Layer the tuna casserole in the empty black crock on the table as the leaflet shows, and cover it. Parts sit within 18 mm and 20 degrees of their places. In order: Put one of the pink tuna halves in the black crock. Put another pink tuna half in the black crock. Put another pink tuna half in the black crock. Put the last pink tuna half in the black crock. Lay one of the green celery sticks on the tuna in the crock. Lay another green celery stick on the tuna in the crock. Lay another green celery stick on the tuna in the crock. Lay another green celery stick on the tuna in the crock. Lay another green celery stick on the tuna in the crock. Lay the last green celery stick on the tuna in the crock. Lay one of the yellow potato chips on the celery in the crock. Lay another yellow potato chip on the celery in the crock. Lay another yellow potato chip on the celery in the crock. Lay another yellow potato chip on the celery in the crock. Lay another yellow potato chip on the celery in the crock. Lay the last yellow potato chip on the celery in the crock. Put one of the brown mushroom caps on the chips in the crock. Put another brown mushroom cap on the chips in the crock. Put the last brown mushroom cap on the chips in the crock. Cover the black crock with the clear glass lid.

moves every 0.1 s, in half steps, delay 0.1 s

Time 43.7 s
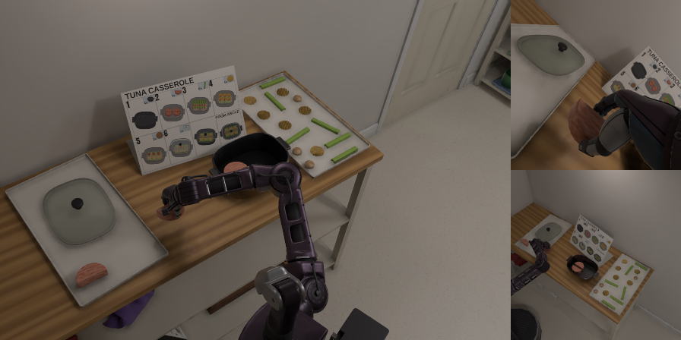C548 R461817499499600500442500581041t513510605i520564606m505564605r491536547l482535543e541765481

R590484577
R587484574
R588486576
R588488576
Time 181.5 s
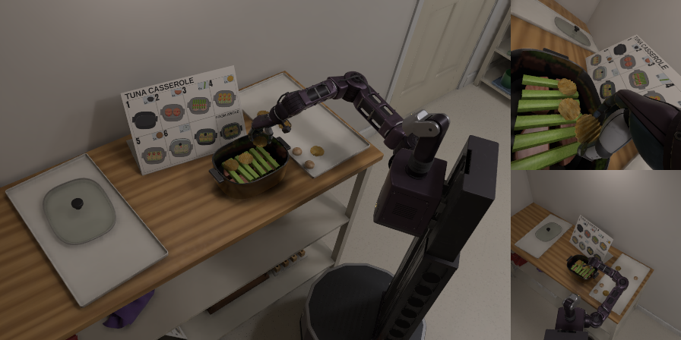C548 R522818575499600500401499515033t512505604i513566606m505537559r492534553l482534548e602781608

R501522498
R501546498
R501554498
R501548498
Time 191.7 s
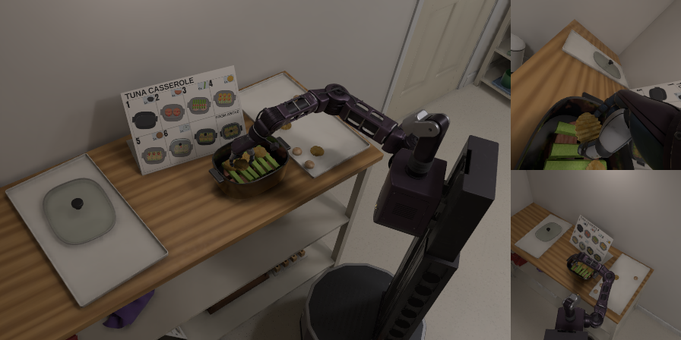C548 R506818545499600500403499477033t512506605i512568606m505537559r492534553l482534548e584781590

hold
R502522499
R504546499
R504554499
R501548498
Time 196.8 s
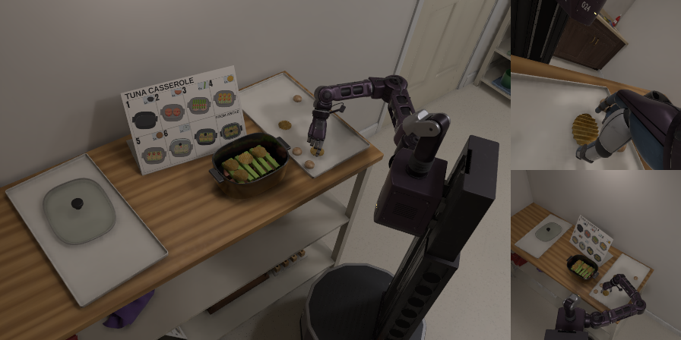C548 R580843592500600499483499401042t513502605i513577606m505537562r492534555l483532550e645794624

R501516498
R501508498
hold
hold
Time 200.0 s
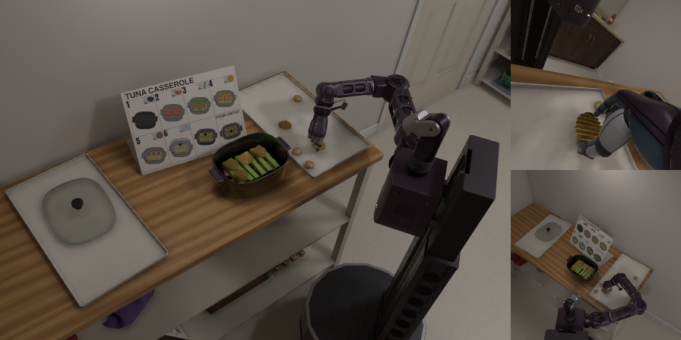C548 R579829591499600499469498405033t513507605i512568606m505537559r492534552l482533547e648792624

R471396481500550500500e501466498
R448418466500558500500
R420454449500562500500
R402484439500564500500
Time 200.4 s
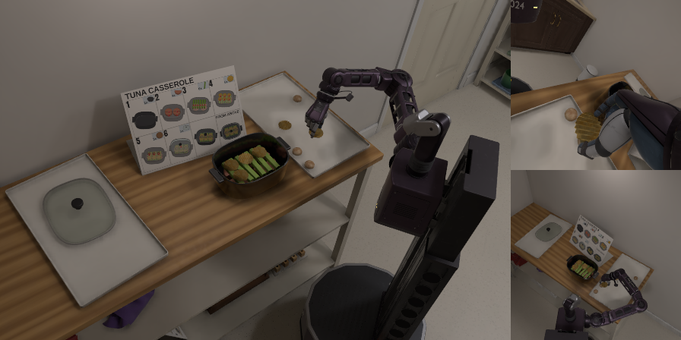C548 R570816585499600499438499421033t513507605i512568606m505537559r492534553l482533548e644785623

R395498435500566500500
R397502435500566500500e410462479
R399502434501566502500e402452467
R397500437501564502500
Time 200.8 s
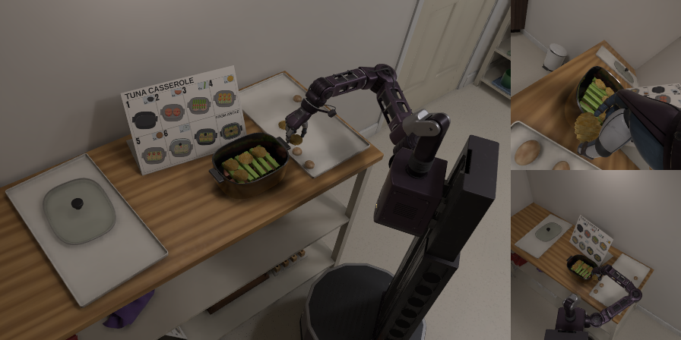C548 R546815571500600500407500462033t513507605i512568606m505537559r492534553l482533548e625777619

R397500435501562502500
R397500437501560502500
R399502436501556502500
R412508445501546502500
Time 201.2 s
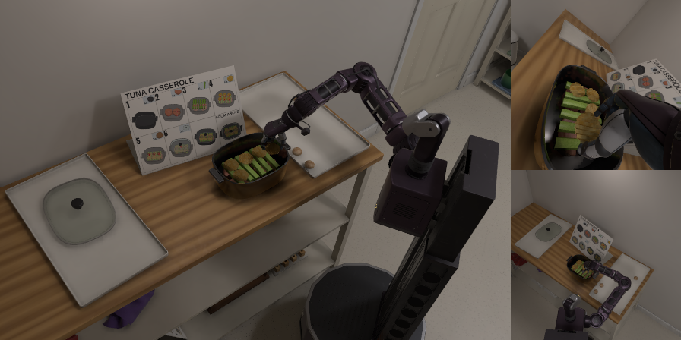C548 R528815560500600500400500497033t513507605i512568606m505537559r492534553l482533548e603770605

R432520456501536502500
R459522475502522501500
R484514488502510501500
hold
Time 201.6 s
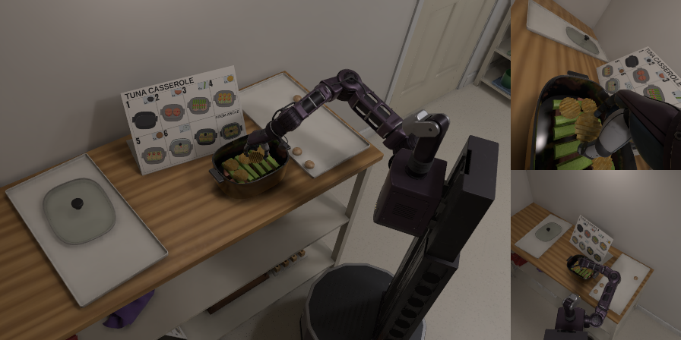C548 R518818554500600500401500515033t513507605i512568606m505537559r492534553l482533548e592770596

hold
hold
R499516498
R499534498e496510501
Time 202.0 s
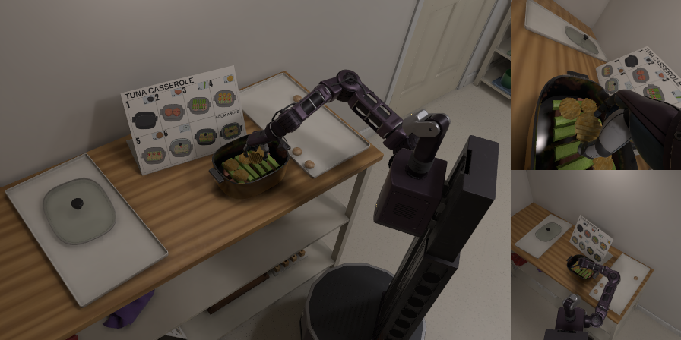C548 R518820554499600501401499515033t513507605i512568606m505537559r492534553l482533548e592771596

R501544498
R501544496
R501536496
R501528498
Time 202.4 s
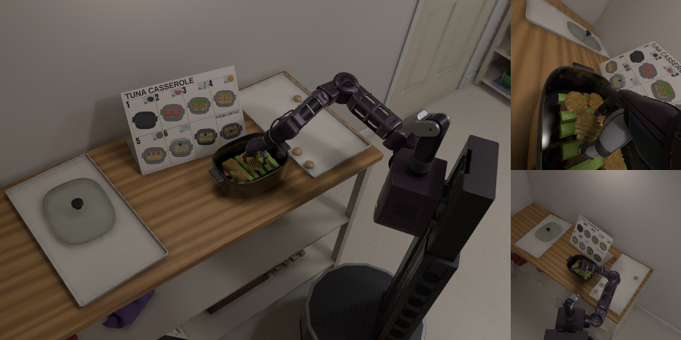C548 R518829554499600500401499515033t513507605i512568606m505537559r492534553l482533548e591774596

R503522497
R501516498500502500500t499502500i500498500m500500501r500500501
R501508498t500501500i500499500m500500501r500500501
Rt500499500i500501500m500500499r500500499
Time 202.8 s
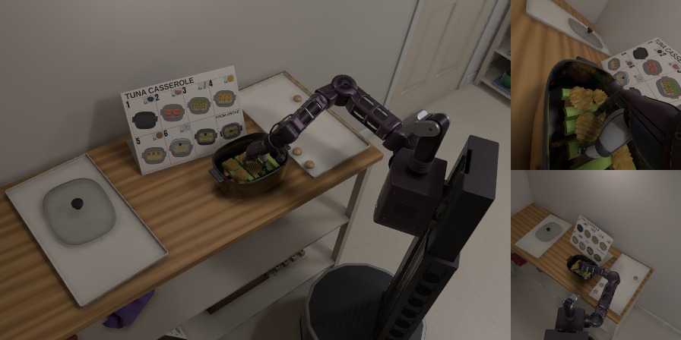C548 R518832554499600500401499516033t512506605i512568606m505537560r492534553l482533548e591776597

Rt500497500i500503500m500500499r500500499
Rt500495500i500504500
hold
Rt500499500i500504500m500500502r500500502l500500501
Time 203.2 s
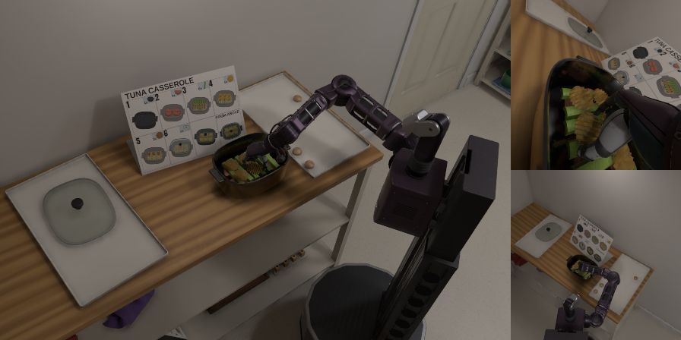C548 R518832554499600500401499516040t512503605i512574606m505537561r492534554l482533549e591776597

Ri500503500
Rm500500503
Rr500500501l501500501
Rr500500501
Rl501500501
Rl500500501
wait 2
R501474498
R502446501500498500500t500499500i500502500
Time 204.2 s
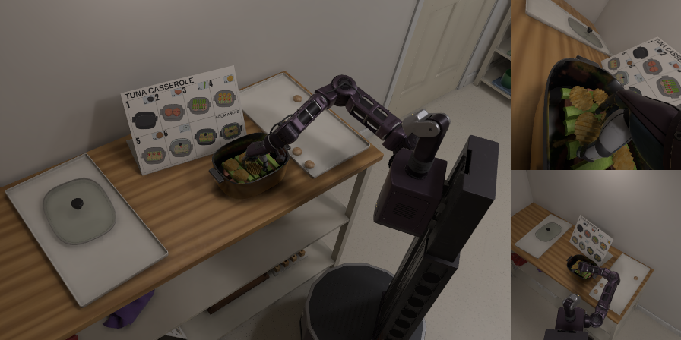C548 R518831554500600500401499516040t512503605i512575606m505537562r492534555l482533550e591776597

R509422516500492500500
R517418537500484500500e543464527
R532442566500476500500
R544476589500472500500
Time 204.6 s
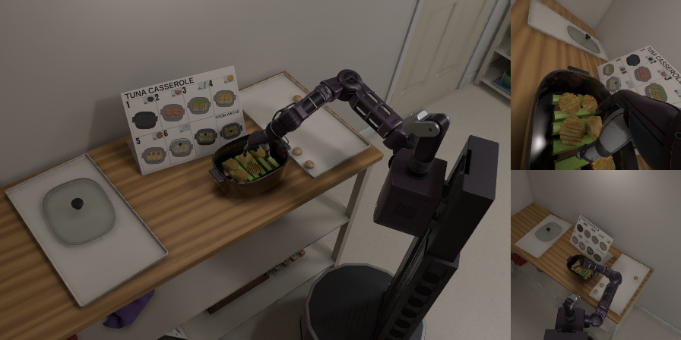C548 R520817559499600500400499508042t512502605i512576606m505537562r492534555l482533550e599770602

R548500603500470500500
R548506605500470500500
R548508603500468500500e582530551
R548508603500466500500
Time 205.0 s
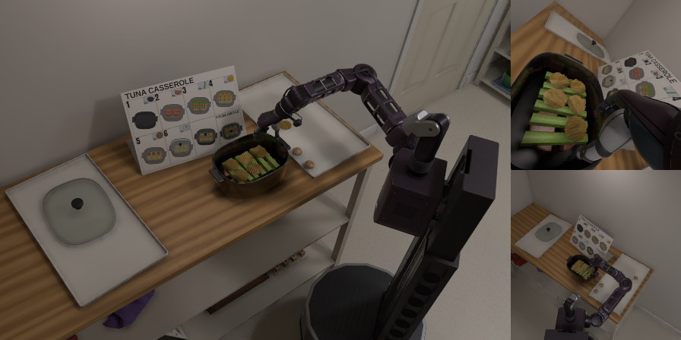C548 R531816583499600500401499484042t512502605i512576606m505537562r492534555l482533550e615777615

R550512604502466499500
R550514604502466499500
R548514605500466500500
R545516601500468500500
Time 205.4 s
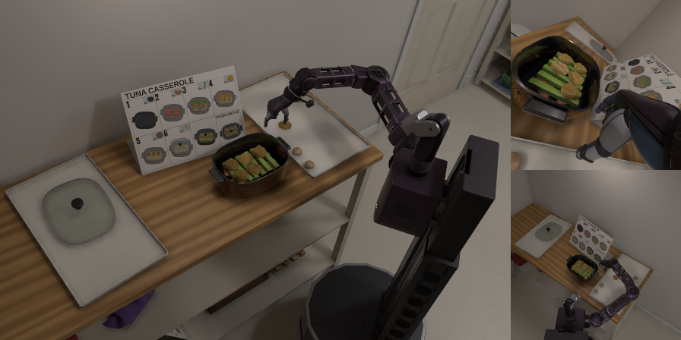C548 R539819602499600499407499464042t512502605i512576606m505537562r492534555l482533550e627784621

R546522599502470499500
R542528592502474499500e512514505
R530536566500480500500e507516502
R518542539502486499500e502520501
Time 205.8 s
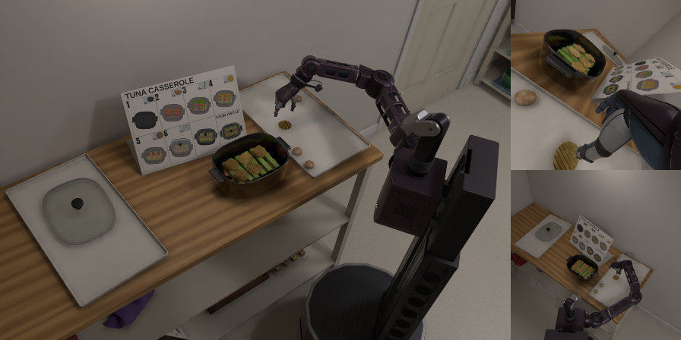C548 R549825624499600498416498445042t512502605i512576606m505537562r492534555l482533550e631788622

R508530514502492499500e496514501
R503512503
hold
hold
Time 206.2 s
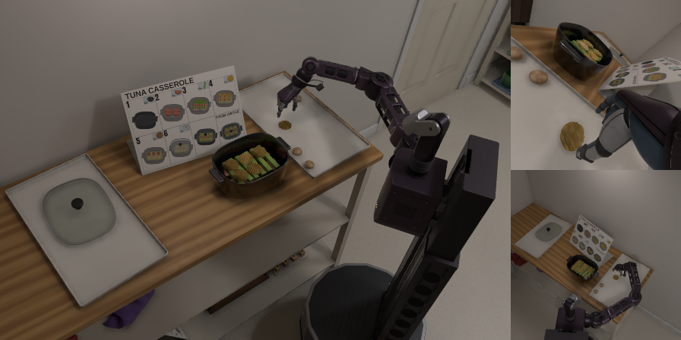C548 R550829626499600499418498442042t512502605i512576606m505537562r492534555l482533550e630790622

hold
R501526498
R501552498
R501558498
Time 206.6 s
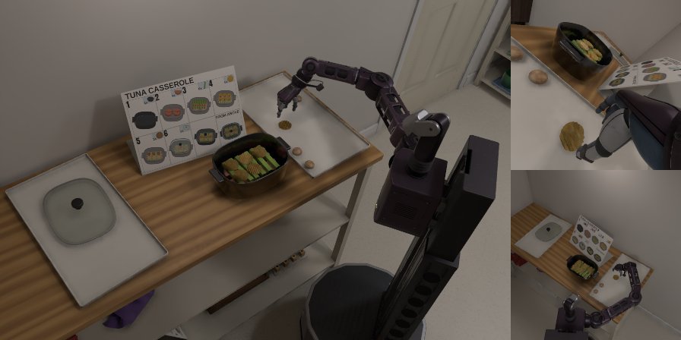C548 R550832626499600499418499442042t512502605i512576606m505537562r492534555l482533550e631792622

R499548498
R501538498
R501530498
R501520498
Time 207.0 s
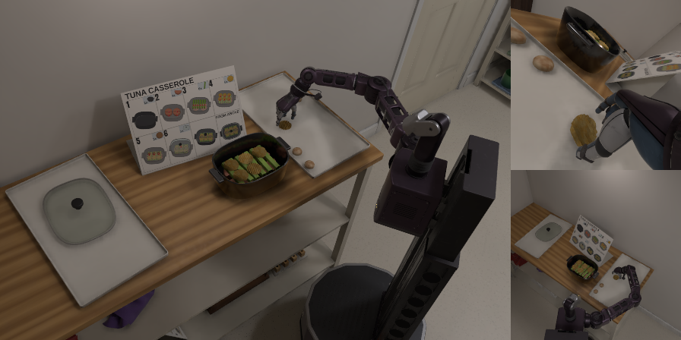C548 R550842626499600499418499442042t512502605i512576606m505537562r492534555l482533550e631795622

R499514498
R499508498
hold
hold
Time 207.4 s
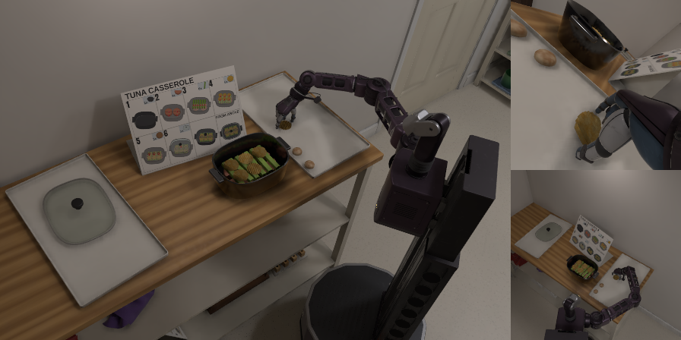C548 R550844626499600499418499442043t512501605i512576606m505537562r492534555l482533550e630796622

R501504498t500505500i500497500
hold
Ri500496500
Ri500496500
Rt501505500
Rt501501500i501496500
hold
Ri501496500
Ri500495500
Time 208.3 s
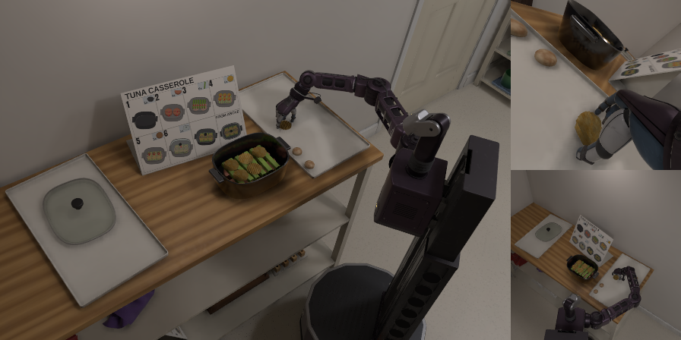C548 R549845626499600499418498442040t512501604i512571605m505537562r492534555l482533550e630796622

hold
Ri500495500
Ri500495500
hold
Ri500499500
Rt501508501i501495500l500500499
Rt501513500i501490499m500500497r500500498l500500498
Rt501515500i501487499l501500498
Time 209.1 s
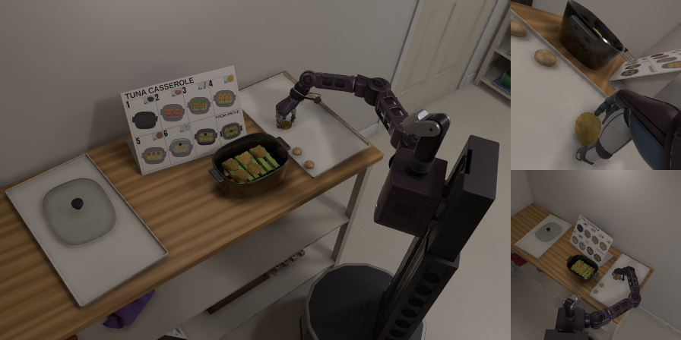C548 R550844626499600499418499442037t512502604i513567605m505537562r492534555l482533549e630796622

Rt501516500i501489499r500500498l501500498
Rt501516500i501490499m500500497r500500498l501501498
Rt501513500i501493499r500500498
R499502498t501510500i500495500m500500497r500500498l500500498
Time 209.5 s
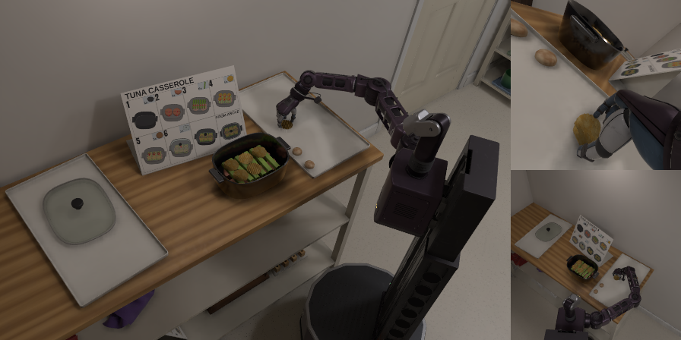C548 R550844626499600499418499443034t512504605i513564605m505537557r492534552l483534547e630796622

R499498498t501509500i500497500m500500497r500500498l500500498
R499492498t501507500i500498500m500500498
R499478498t500505500i500498500m500500501r499501499
R501462496t500502500i500499500r499500501l500500501
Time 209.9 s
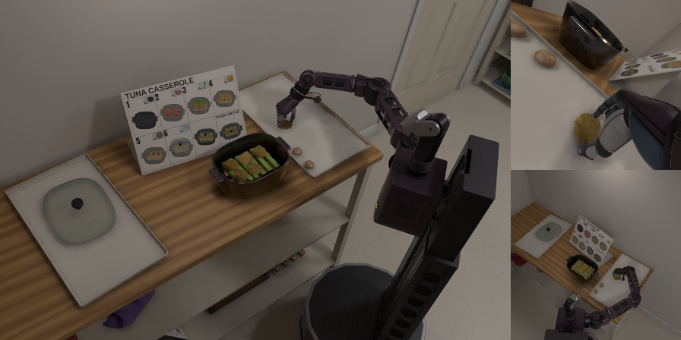C548 R550843626499600499418499442033t513506605i513566606m505537555r492534550l482534545e631796622

R498442488500508500500m500500503r500500502l500500502e506472500
R493422477502516499500m500500503e513462500
R486416452502524499500r500500502l500500502e515464500
R477430423500530500500e506464498
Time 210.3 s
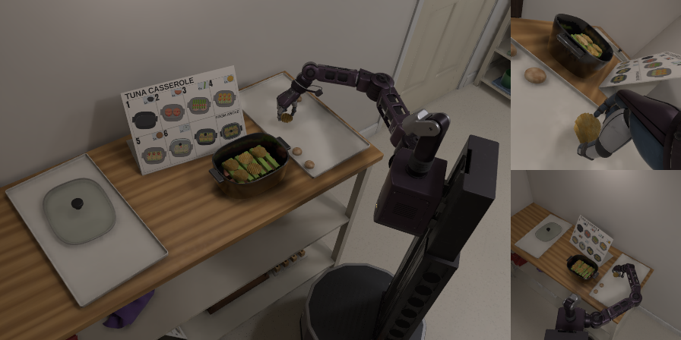C548 R548829621499600500413499451033t513506605i512567606m505537559r492534552l482534547e632789622

R471448404498534501500
R468460395498536501500
R467466391500536500500
R467470391500538500500
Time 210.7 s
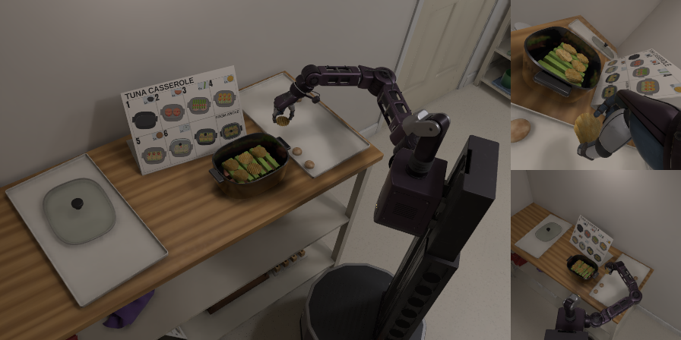C548 R541819598499600501403499477033t513506605i512567606m505537559r492534553l482534548e629782621

R467476389498538501500
R466480387498538501500e434460470
R466486387498534501500e428456461
R465492391501532502500
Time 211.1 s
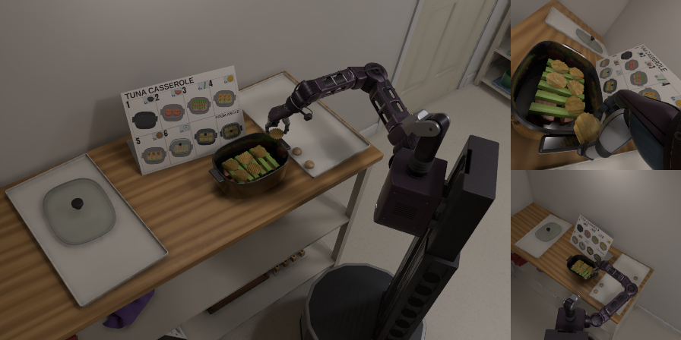C548 R535816579499600500400499499033t512506605i512567606m505537559r492534553l482534548e616774615

R471502404501528502500
R479516429498522501500
R489518457498512501500
R496510480500506500500
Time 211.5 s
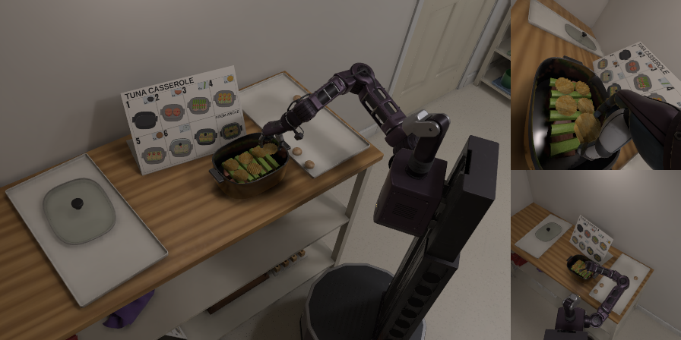C548 R531818563499600500401499515034t512506605i512567606m505537559r492534553l482534548e604771607

R500502494
hold
hold
R501522498
R501546498
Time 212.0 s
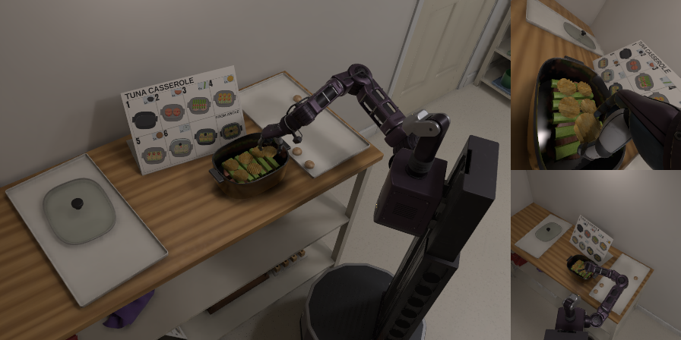C548 R530820563499600500401499515034t512506605i512567606m505537559r492534553l482534548e603772607

R499556498
R499548498e494518502
R501534496
R503524497t499502500i500498500
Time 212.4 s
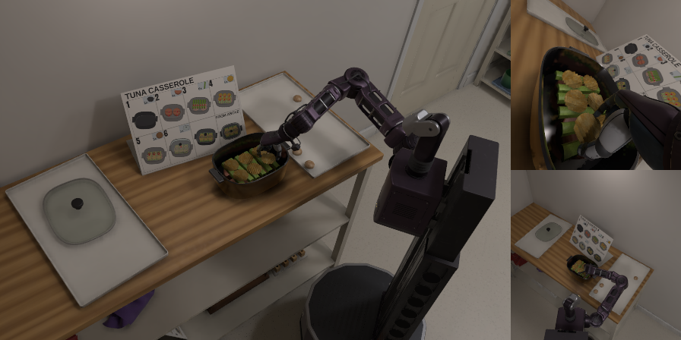C548 R530829563499600500401499515034t512506605i512567606m505537559r492534553l482534548e602776607

R501512498t500501500i500499500
Rt500499500i500501500
Rt500497500i500503500
R501500498t500495500i500505500
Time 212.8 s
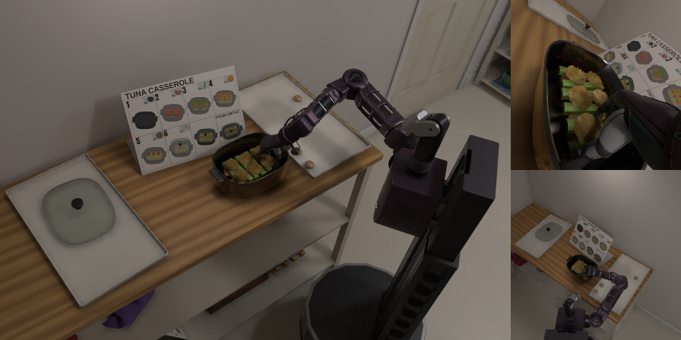C548 R530831563499600500401499515035t512505605i512568606m505537559r492534553l482534548e602777607

hold
Rt501500500i500506500m500500501r500500501l500500501
Ri500504500m500500502r500500502
Rt500502500m500500502l500500501
Rm500500502
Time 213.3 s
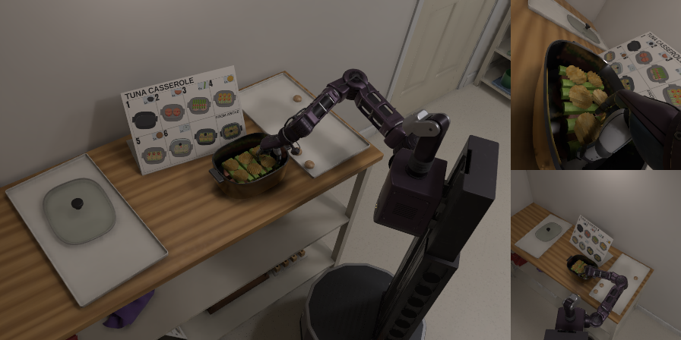C548 R530832563499600500401499515040t512503605i512575606m505537562r492534555l482533549e602777607

hold
Rl501500501
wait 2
R501474498l500499500
R502448501t500504500i500497500
R507426515
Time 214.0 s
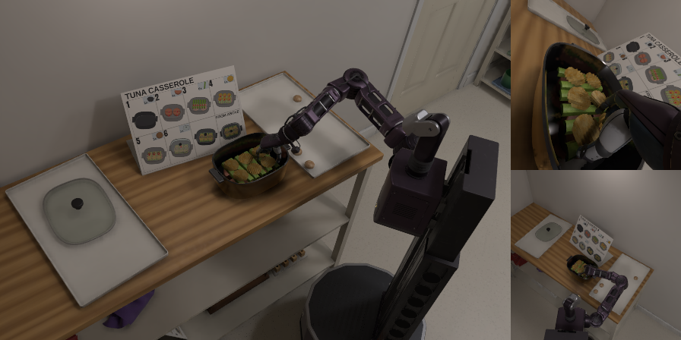C548 R531825564499600500401499515038t512505605i512574606m505537562r492534555l482533550e603775607

R513422536t500504500
R523444564t500499500i500502500
R533470588t500501500i501500500e567500536
R537490602t500501500i500498500e575512540
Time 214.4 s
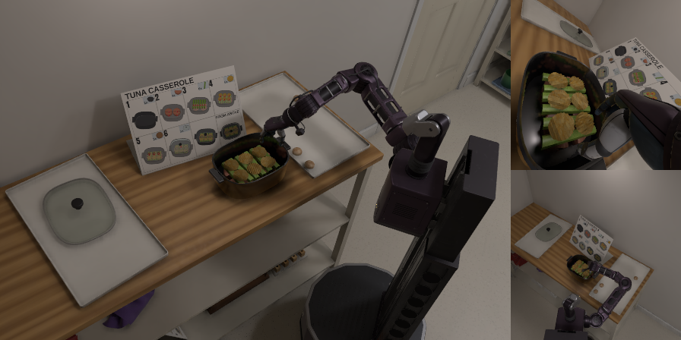C548 R534815576499600500401499515037t512506605i512574606m505537562r492534555l482533550e613772613

R537500604499502498500t500501500i500499500e574520536
R535504602t501501500m500500499r500500499e570524531
R535504602t500501500m499500500r500499500
R537504604i500499500m500500499
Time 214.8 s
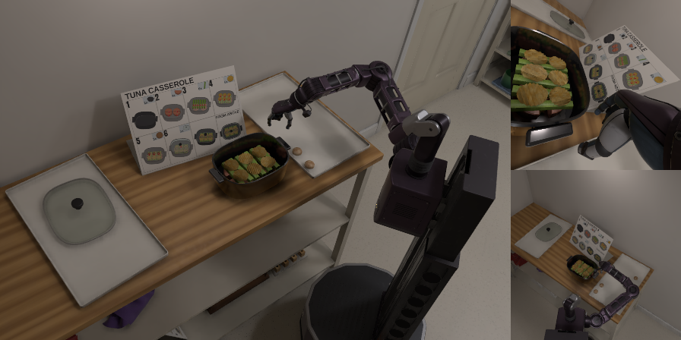C548 R541816597499600500401499516035t513507605i512573606m505537562r492534555l482532550e628777619

R537506604t500501500i500499500r500500499l500501499
R537506602
R535506602i500499500m500500501r500500501l500500501
R534506600t500502500i500500499m500500501r500500501l501500501e535512506
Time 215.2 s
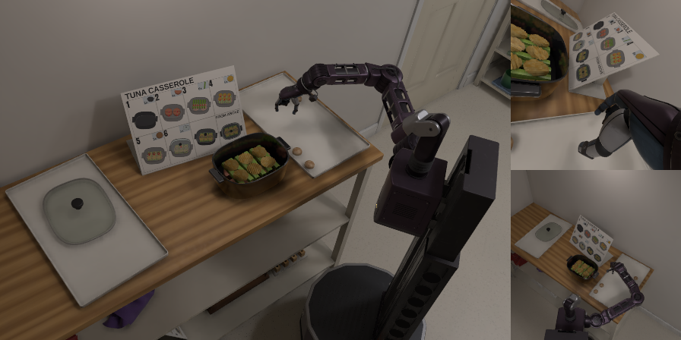C548 R549817619499600500401499516033t513508605i513572606m505537561r492534554l482533549e638782623

R537508602m500499500r500500501l501500500
R537508604502502499500t500500499i500501500m500500501l501500500
R537512604t500499500i500499500
R535510604l500500501
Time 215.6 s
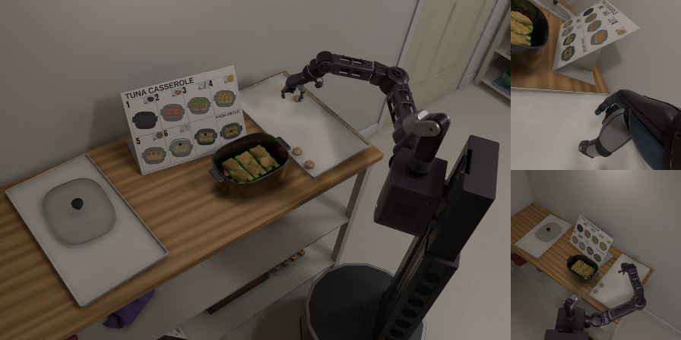C548 R556819641500600500401500517033t513509604i513572605m505537562r492534555l483533550e643785623

R535512602
R534516598
R531524589
R524534566
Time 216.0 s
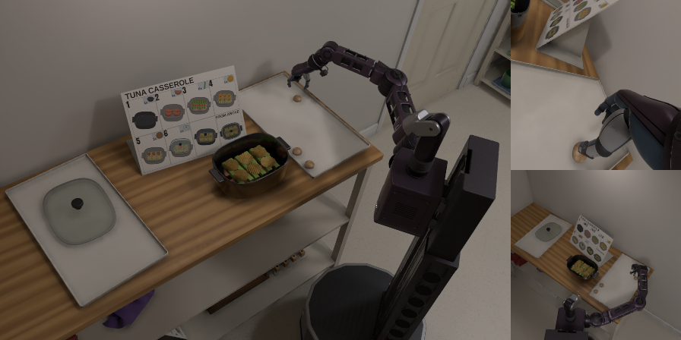C548 R563823661500600499401500517033t513508605i513570605m505537563r492534555l482533550e641787623

R516538539
R507526517
hold
hold
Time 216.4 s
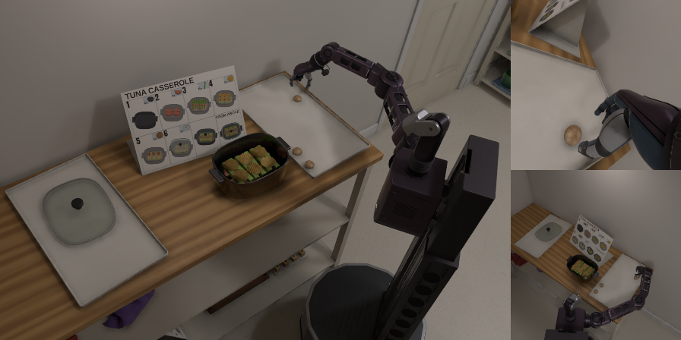C548 R565829667500600500401500517033t513508605i513570605m505537563r492534555l482533550e640789624

hold
hold
R501532496e501504502
R501562496499500498500
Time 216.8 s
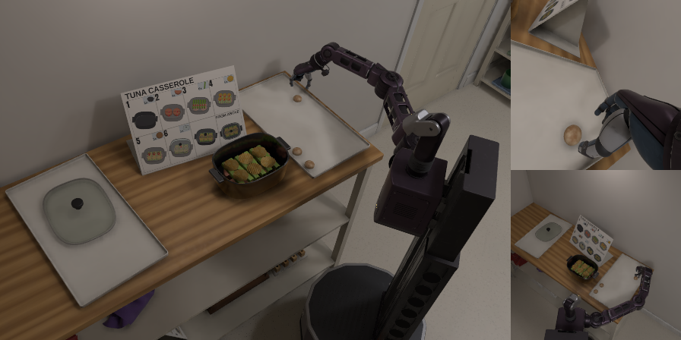C548 R564833667500600500401500517033t513508605i513570605m505537563r492534555l482533550e640789624

R501568498
R501552498
R501536496
R501524496
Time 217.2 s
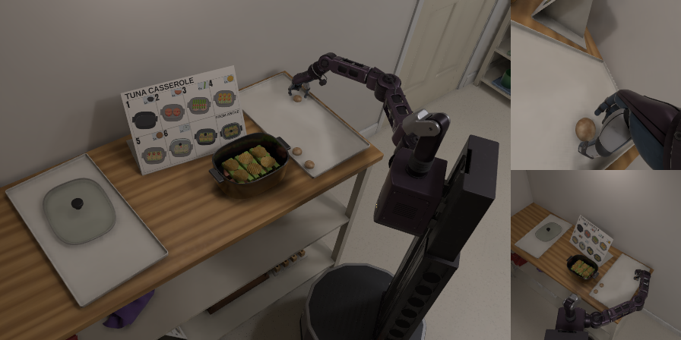C548 R565842667501600500401501517033t513508605i513570605m505537563r492534555l482533550e639793624

R499512498
hold
hold
Rt500505500i500494500
hold
